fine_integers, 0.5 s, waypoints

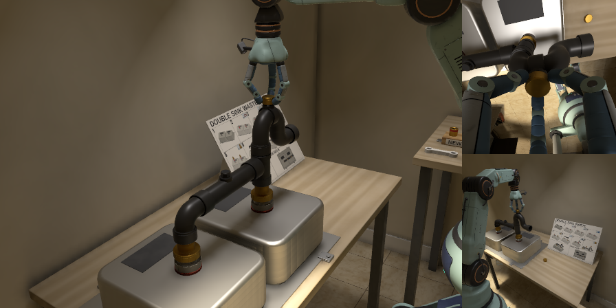R 487 73 419, 0 1 -100, -80 -60 -1, 30, tips 0 -24 147, 20 10 146, -21 10 146. Base. Camera 133 1092 725, 38 -84 -39, -92 -40 -5
48727,7316,41853,-28001,14042,50,3007,0,-2371,14650,2001,1004,14593,-2078,989,14625,0,0,0

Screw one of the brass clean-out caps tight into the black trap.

48684,7215,41955,-31354,1316,8,4326,0,-2973,14651,2569,1473,14607,-2546,1444,14632,5,2,1
